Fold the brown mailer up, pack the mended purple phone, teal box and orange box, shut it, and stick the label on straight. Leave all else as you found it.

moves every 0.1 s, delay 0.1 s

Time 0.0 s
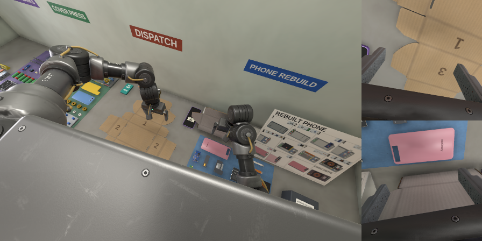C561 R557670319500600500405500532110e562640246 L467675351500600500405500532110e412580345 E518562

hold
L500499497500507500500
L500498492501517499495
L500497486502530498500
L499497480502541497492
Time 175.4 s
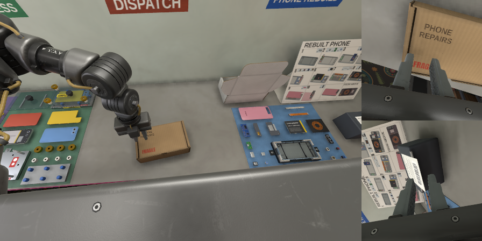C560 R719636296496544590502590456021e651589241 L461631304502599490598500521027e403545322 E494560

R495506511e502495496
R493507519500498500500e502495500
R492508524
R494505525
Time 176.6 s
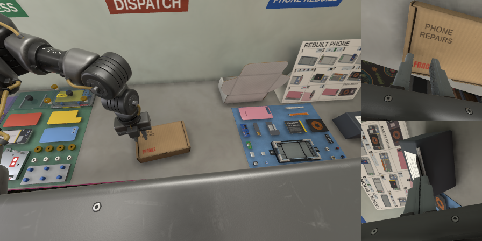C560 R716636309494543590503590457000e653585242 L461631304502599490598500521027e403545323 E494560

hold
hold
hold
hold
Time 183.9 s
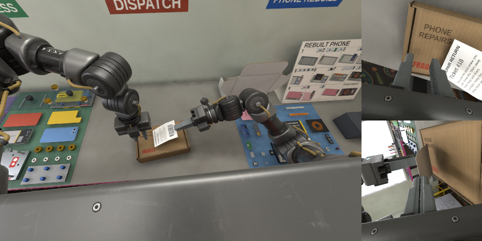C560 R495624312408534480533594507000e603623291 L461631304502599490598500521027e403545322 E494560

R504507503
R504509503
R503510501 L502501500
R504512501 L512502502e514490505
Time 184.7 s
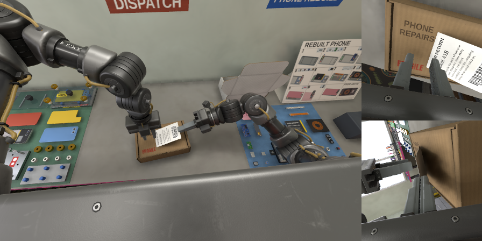C560 R499631313408534480533594507000e605624288 L472633307502599489598500521027e413540325 E494560

R505516501 L533518508
R502514500 L516519503
R500510500 L505515501
R500506500 L501513500
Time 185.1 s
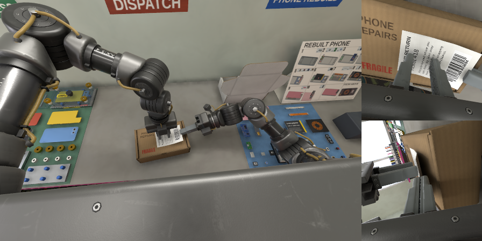C560 R500638314408534480533594507000e606625285 L483640310502599489598500521027e427545327 E494560

L500511500
hold
L499510500
hold
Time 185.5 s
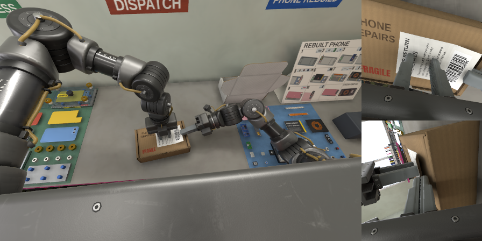C560 R501639314408534480533594507000e606625285 L484641310503599490598499521026e428547328 E494560

hold
R499498500500500500510
R500496500500500500508
R505494501
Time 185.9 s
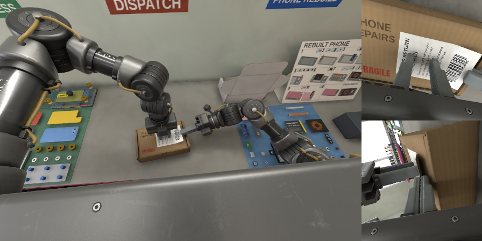C560 R500638314408534480533594508007e606625285 L484641310503599490598499521026e427547328 E494560

R512494503 L500508500
R524491506 L499502500
R532487508500500500513 L501494500
R540478510 L513487503
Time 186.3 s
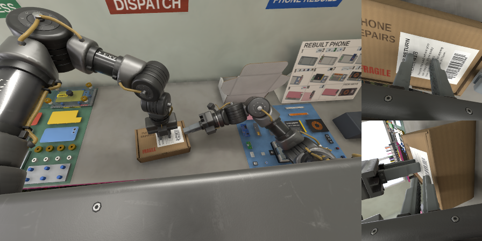C560 R506636315408534480533594507006e609623285 L484641310503599490598499521027e427547328 E494560

R543469510500500500539 L525483505
R538469508 L527492505
R527477505500500500527 L520504503
R515485504 L509512502
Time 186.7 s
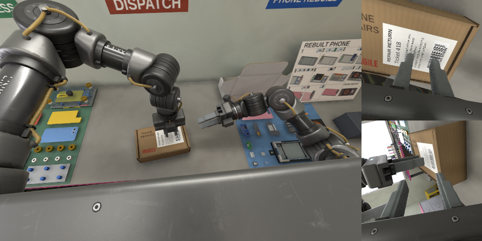C560 R520625318408534481533594508052e621614285 L491637312502599490598500521027e434544328 E494560

R508490503 L501514501
R503494501 L499513500
L500511500
L501508500
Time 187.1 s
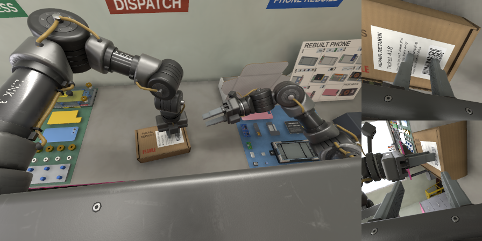C560 R524622319408534481534594508060e625611285 L493641312502599490598500521027e437548328 E494560

hold
hold
hold
hold
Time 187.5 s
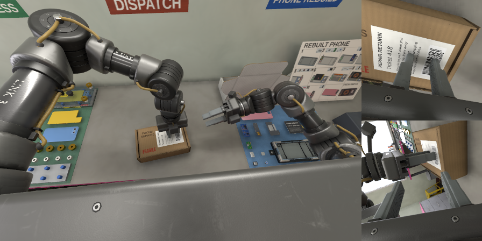C560 R524622319408534481534594508060e625611285 L493641312502599490598500521027e437548328 E494560

hold
hold
R501501503
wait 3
L501495500
L499481499499500500511
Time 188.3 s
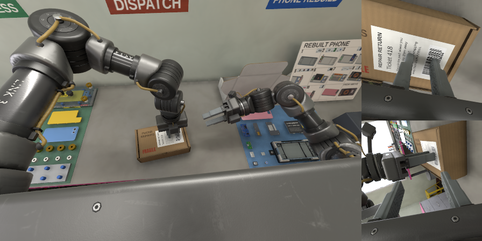C560 R524622319408534481534594508060e625611286 L493641312502599490598500521027e437548328 E494560

L489464497e486468498
L477453494498500499527
L463453491496500499500
L454458490495500499527
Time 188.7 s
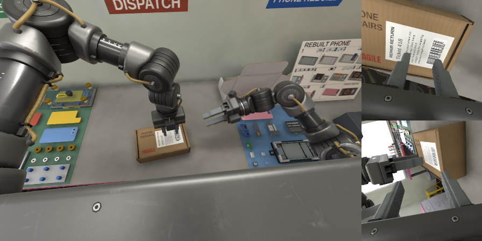C560 R524622319408534481533594507060e625610285 L489630311502599489598500521044e431538327 E494560

L449463490495500499500
L451465490495500499512
L458470491495500499500
L468477492496500500500
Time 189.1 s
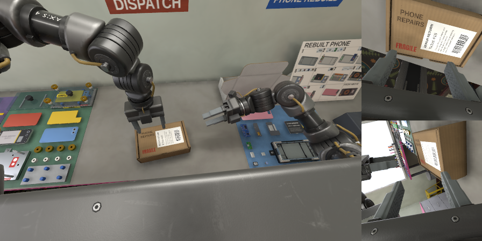C560 R524622319408534481533594507060e625610285 L472615307504599483598499521080e411528322 E494560

L481487496
hold
L499499500499500500500
hold
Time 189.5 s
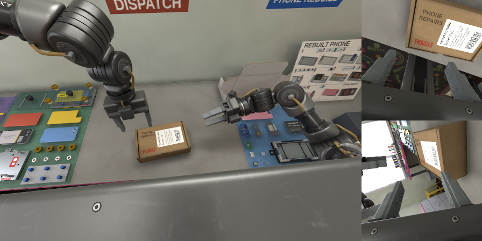C560 R524622319408534481534594508060e625611285 L463609306504598480598500521080e401524318 E494560

hold
hold
hold
R500500499
